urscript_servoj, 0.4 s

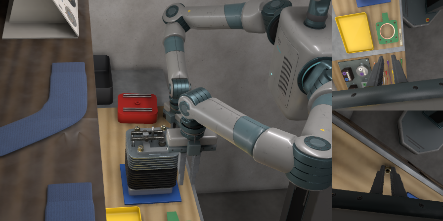R joints 68 43 -110 123 -124 71 -117, 413 -202 30, -1 -1 -100, -43 90 0, 16. L joints 111 62 -108 122 -82 86 -32, 495 337 340, 0 0 -100, -100 0 0, 22. Torso joints 895. Base. Camera 796 1455 1394, -16 -80 -58, -99 15 6
servoj([1.1920, 0.7544, -1.9257, 2.1398, -2.1559, 1.2476, -2.0479]) # right
rq_move(223) # right
servoj([1.9314, 1.0873, -1.8780, 2.1359, -1.4308, 1.4944, -0.5570]) # left
rq_move(212) # left
set_torso([0.895])
set_base([0.000, 0.000, 0.0000])

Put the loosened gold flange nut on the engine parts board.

servoj([1.1926, 0.7523, -1.9251, 2.1377, -2.1527, 1.2482, -2.0489]) # right
rq_move(201) # right
set_base([0.000, 0.000, -0.0002])
